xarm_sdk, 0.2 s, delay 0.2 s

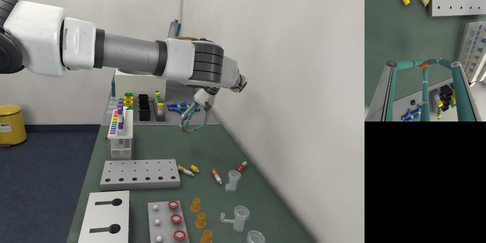R 435 -656 97, 18 35 -92, 56 73 39, 14, tips 0 -14 198, 10 6 198, -12 7 199. Base. Camera -460 -444 541, 89 -19 -40, -18 -98 8
arm.set_servo_cartesian([435.4, -656.1, 97.0, 157.0, -3.3, 144.3])
arm.set_gripper_position(67)
arm.move_thumb(0.0, -13.8, 198.1)
arm.move_index(10.2, 5.9, 197.9)
arm.move_middle(-12.4, 7.3, 198.6)
base.move(0.0, 0.0, 0.0)

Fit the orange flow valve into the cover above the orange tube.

arm.set_servo_cartesian([480.1, -536.0, 141.5, 137.1, -26.6, 137.6])
arm.set_gripper_position(0)
arm.move_thumb(0.0, -1.3, 194.1)
arm.move_index(-3.9, -2.7, 192.4)
arm.move_middle(3.0, -4.2, 191.6)
base.move(0.0, -0.2, 0.0)
